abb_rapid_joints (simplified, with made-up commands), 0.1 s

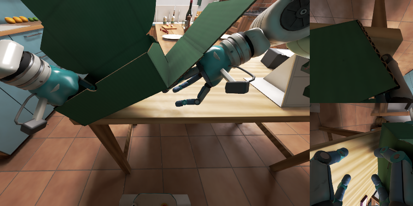R joints 38 43 -47 115 78 -55 14, 380 -44 857, 2 77 -64, 70 44 56, 64, tips 0 -40 123, 39 0 123, 0 38 123, -40 0 123. L joints 32 52 -52 133 33 -83 31, 385 193 809, 44 -16 -88, -62 65 -43, 9, tips 0 14 122, 13 0 121, 0 -8 121, -18 0 125. Torso joints 415. Base. Head 0 43. Camera 160 0 1013, 73 0 -68, 0 -100 0
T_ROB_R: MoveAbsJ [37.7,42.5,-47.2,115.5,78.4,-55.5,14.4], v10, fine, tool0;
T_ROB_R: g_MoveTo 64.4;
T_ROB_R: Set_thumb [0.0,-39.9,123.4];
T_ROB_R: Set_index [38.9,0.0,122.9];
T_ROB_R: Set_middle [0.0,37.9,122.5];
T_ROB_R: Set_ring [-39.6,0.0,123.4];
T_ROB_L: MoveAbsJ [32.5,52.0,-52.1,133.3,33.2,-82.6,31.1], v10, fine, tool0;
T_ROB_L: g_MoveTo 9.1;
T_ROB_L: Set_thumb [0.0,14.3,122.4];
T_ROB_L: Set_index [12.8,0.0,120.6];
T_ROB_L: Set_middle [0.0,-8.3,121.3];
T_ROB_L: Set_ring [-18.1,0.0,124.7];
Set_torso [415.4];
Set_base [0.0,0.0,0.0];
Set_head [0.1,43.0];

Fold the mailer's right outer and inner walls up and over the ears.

T_ROB_R: MoveAbsJ [31.3,45.1,-42.8,114.9,90.2,-50.7,-2.0], v300, fine, tool0;
T_ROB_R: g_MoveTo 70.7;
T_ROB_R: Set_thumb [0.0,-40.0,123.4];
T_ROB_R: Set_index [44.9,0.0,122.6];
T_ROB_R: Set_middle [0.0,43.8,122.4];
T_ROB_R: Set_ring [-40.2,0.0,123.0];
T_ROB_L: MoveAbsJ [35.6,48.7,-56.2,131.7,30.5,-90.3,30.8], v200, fine, tool0;
T_ROB_L: g_MoveTo 0.0;
T_ROB_L: Set_thumb [0.0,-8.1,107.1];
T_ROB_L: Set_index [-17.4,0.0,99.8];
T_ROB_L: Set_middle [0.0,19.6,98.4];
T_ROB_L: Set_ring [18.6,0.0,97.5];
Set_base [0.1,0.0,0.0];
Set_head [0.0,42.9];
